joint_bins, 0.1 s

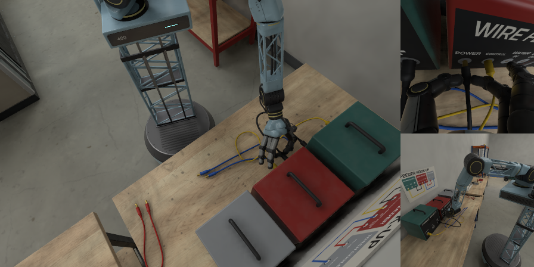R joints -58 75 -13 93 60 -28 67, 682 488 941, 71 3 -71, 24 -95 20, 13, tips 0 -21 159, 30 94 177, 0 16 161, -30 95 176. Torso joints 836. Base. Camera 1019 142 1952, -47 1 -88, 22 97 -11

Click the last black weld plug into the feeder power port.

128 128 128 128 128 128 128 1 128 128 128 128 128 128 128 128 128 128 128 128 128 128 128 128
